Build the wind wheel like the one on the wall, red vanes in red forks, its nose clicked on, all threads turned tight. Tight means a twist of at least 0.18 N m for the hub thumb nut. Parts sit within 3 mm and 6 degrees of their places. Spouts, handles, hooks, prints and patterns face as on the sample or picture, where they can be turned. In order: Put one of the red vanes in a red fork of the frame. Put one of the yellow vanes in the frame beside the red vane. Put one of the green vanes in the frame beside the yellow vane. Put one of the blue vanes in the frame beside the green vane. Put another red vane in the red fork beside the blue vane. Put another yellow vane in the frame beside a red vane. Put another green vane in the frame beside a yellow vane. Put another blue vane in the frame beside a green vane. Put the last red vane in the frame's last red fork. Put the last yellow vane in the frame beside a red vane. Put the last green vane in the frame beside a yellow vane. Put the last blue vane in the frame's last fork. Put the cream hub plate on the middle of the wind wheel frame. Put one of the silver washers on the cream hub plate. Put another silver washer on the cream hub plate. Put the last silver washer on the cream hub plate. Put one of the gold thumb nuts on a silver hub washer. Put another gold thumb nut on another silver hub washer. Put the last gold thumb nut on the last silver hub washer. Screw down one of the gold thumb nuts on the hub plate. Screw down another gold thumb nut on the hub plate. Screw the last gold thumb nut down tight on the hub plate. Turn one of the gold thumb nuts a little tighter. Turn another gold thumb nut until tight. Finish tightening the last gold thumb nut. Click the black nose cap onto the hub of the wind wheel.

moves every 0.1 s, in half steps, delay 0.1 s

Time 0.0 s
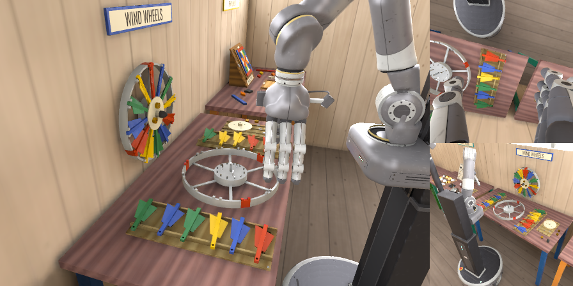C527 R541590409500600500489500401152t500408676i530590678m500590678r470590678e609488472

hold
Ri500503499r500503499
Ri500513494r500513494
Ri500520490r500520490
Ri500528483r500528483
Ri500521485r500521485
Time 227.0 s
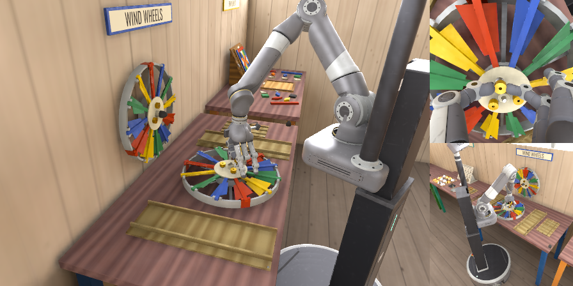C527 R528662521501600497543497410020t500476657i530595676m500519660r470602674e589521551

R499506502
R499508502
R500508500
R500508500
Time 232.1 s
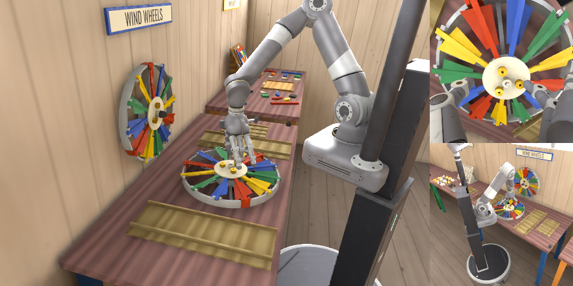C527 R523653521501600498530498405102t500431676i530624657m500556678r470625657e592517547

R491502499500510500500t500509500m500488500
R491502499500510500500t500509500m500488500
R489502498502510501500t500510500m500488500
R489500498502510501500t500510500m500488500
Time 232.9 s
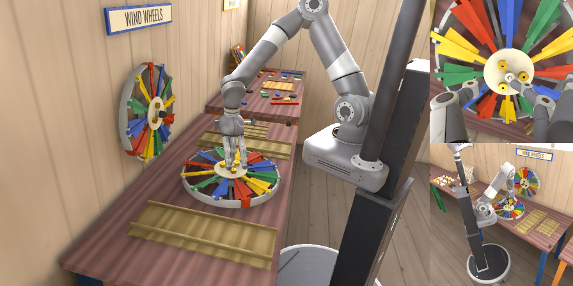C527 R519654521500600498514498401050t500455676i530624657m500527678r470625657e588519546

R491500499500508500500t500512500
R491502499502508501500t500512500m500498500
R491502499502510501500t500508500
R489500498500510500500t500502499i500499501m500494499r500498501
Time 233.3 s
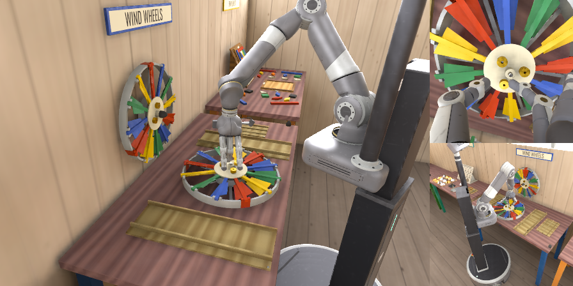C527 R517654521500600499508499400036t500466676i530624657m500526678r470625657e587519545

R489500498500510500500t500503500i500501500m500499500r500500501
R491502499500510500500i500499500m500498499
R491502499500510500500t500506499i500497502m500494498r500497503
R491502499500510500500t500501500i500500499m500501500r500501500
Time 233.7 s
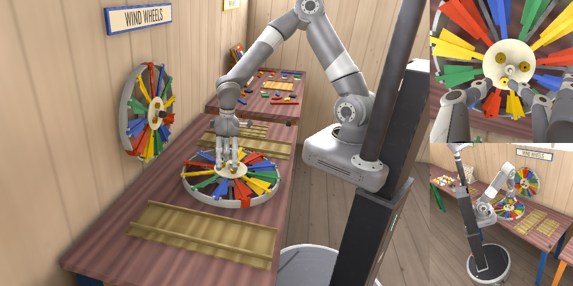C527 R515654520500600499500499400030t500470676i530622659m500523677r470624657e585520545

R491502499500510500500t500503499i500503497m500497499r500499501
R491502499500510500500t500501501i500505496m500505502r500502498
R491500499502510501500m500504501
R489500498502510501500i500505496
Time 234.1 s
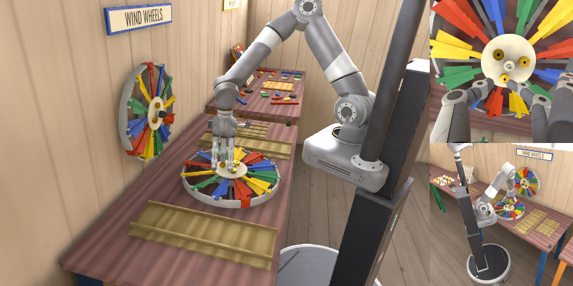C527 R513655520500600499491499400027t500472676i530620661m500522677r470624658e583520544

R489502498500510500500i500504497
R491502499500510500500
R490500501500508500500
R491500499500508500500
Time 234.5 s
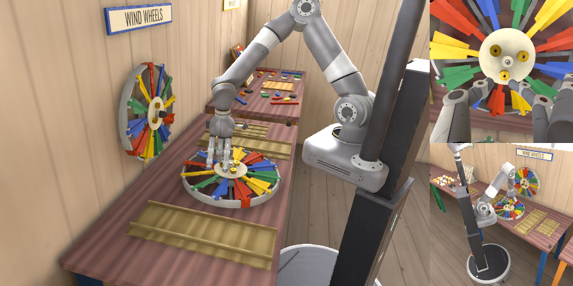C527 R510655520500600499484499401029t500472676i530624658m500525678r470625657e581521543

R491502499500510500500
R489502498502510501500
R491502499502510501500
R491502499500510500500
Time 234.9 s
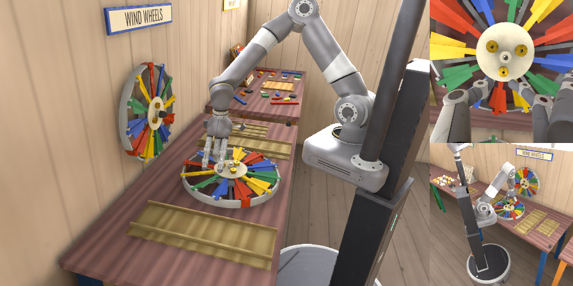C527 R508656520500600500476500403029t500472676i530624658m500525678r470625657e579522542

R492504498500508500500
R494510499500506500500
R497516501500504500500
R499522502e490514510
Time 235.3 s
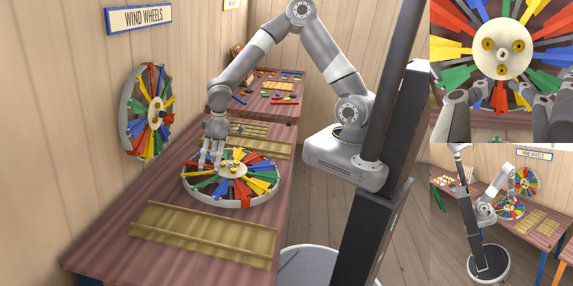C527 R506657520500600500471500404029t500472676i530624658m500525678r470625657e577523542

R500520500
R500516500
hold
hold
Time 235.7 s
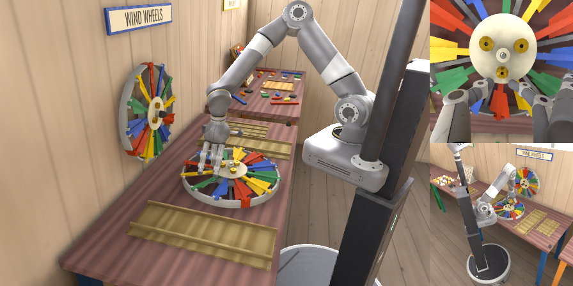C527 R506661520500600500471500404029t500472676i530624658m500525678r470625657e575525544

hold
hold
hold
R499500469
R500502447
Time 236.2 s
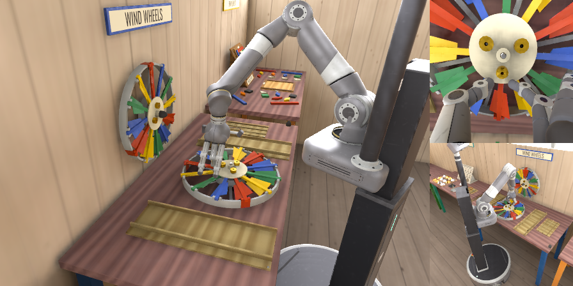C527 R506661519500600500470500404029t500472676i530624658m500525678r470625657e575525544

R513502473
R533500507t500503499
R547502502498502499500t500506498
R548502484t500507498
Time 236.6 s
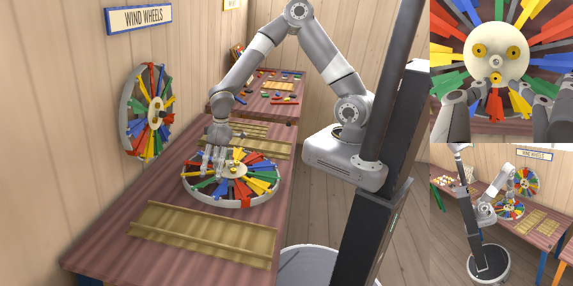C527 R510661516500600500471500404034t500468677i530624658m500525678r470625657e575524541

R534500508t500508498
R519500543t500509498
R493500540t500504499
R468500516t500499500
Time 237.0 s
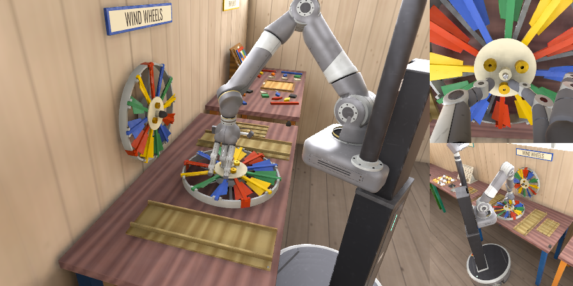C527 R516661520500600500471500404030t500475675i530624658m500528678r470625657e580521542

R464502523m500495499
R476502534m500493499
R480500507m500492499
R475500467m500490498
